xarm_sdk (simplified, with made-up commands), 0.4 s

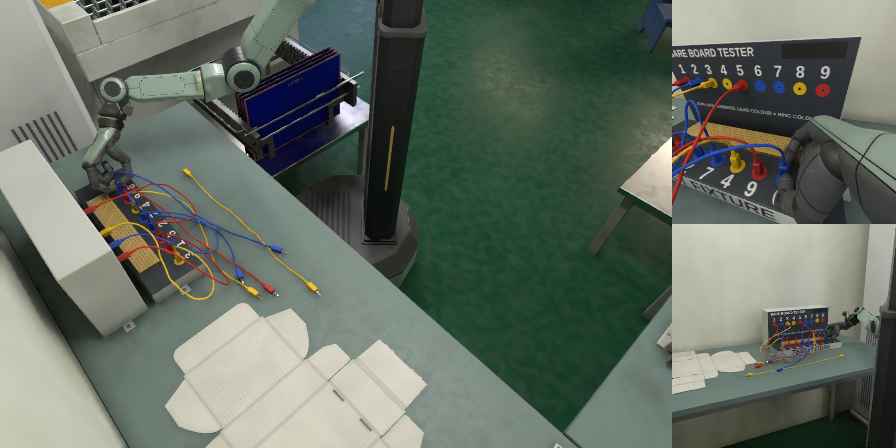R 631 376 811, -40 43 -81, 73 68 0, 0, tips 19 42 128, 27 68 130, 8 54 75, -14 52 67. Base. Camera 28 1259 1761, 1 -63 -78, -100 -2 0
arm.set_servo_cartesian([631.4, 376.0, 811.2, 179.8, -35.9, 133.0])
arm.set_gripper_position(0)
arm.move_thumb(18.6, 41.9, 128.0)
arm.move_index(26.8, 67.9, 130.0)
arm.move_middle(8.1, 53.9, 75.2)
arm.move_ring(-13.5, 51.5, 67.4)
base.move(0.0, 0.0, 0.0)

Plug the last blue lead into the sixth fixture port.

arm.set_servo_cartesian([631.4, 376.2, 802.0, 179.8, -35.9, 133.0])
arm.set_gripper_position(3)
arm.move_thumb(23.4, 69.9, 111.0)
arm.move_index(30.0, 43.0, 111.1)
arm.move_middle(8.1, 53.9, 75.3)
arm.move_ring(-13.6, 51.5, 67.5)
